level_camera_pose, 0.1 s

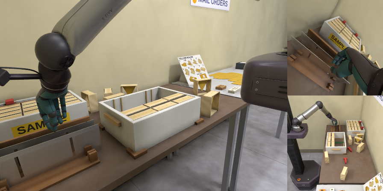R -275 218 425, 1 100 0, -72 1 70, 11, tips 16 34 123, 21 59 125, 4 62 125, -13 63 122, -28 65 109. Base. Camera 1145, -1 31 95, 100 5 0
R431554356501600500428501570011t500500500i500500500m500500500r500500500l500500500 B500500500

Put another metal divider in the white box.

R425560351500600500428500570012t500502500i500499500m500499500
